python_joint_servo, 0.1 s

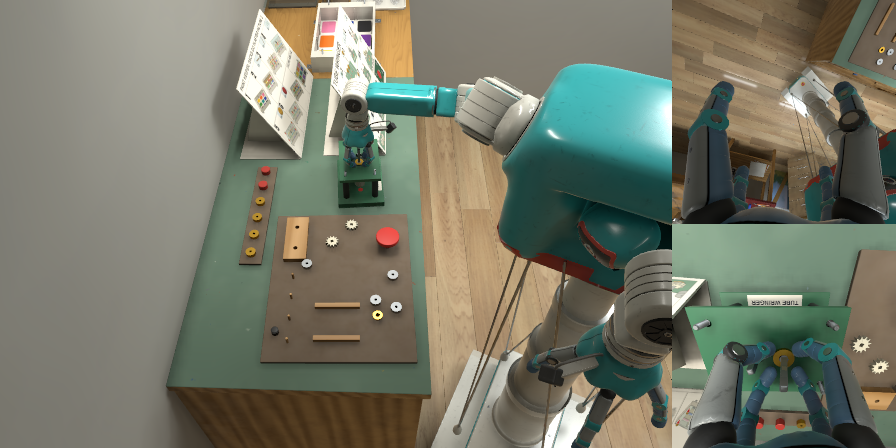R joints -52 17 65 92 53 -89 -58, -174 -647 117, -1 0 -100, 97 -26 -1, 29, tips 0 -22 123, 21 0 123, 0 21 123, -21 0 123. L joints 106 25 -65 79 -74 102 -11, 418 -7 507, 0 0 -100, 0 -100 0, 126, tips 0 73 123, 73 0 123, 0 -73 123, -73 0 123. Torso joints 663. Base. Camera 782 -120 1165, -53 -35 -77, -48 87 -6
right.servo_j([-0.909, 0.302, 1.137, 1.614, 0.934, -1.554, -1.009])
right.gripper.move(0.029)
right.move_thumb(0.000, -0.022, 0.123)
right.move_index(0.021, 0.000, 0.123)
right.move_middle(0.000, 0.021, 0.123)
right.move_ring(-0.021, 0.000, 0.123)
left.servo_j([1.846, 0.440, -1.136, 1.382, -1.297, 1.781, -0.191])
left.gripper.move(0.126)
left.move_thumb(0.000, 0.073, 0.123)
left.move_index(0.073, 0.000, 0.123)
left.move_middle(0.000, -0.073, 0.123)
left.move_ring(-0.073, 0.000, 0.123)
torso.move(0.663)
base.move(0.000, 0.000, 0.000)

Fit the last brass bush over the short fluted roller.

right.gripper.move(0.032)
right.move_thumb(0.000, -0.023, 0.124)
right.move_index(0.022, 0.000, 0.123)
right.move_middle(0.000, 0.023, 0.124)
right.move_ring(-0.023, 0.000, 0.123)
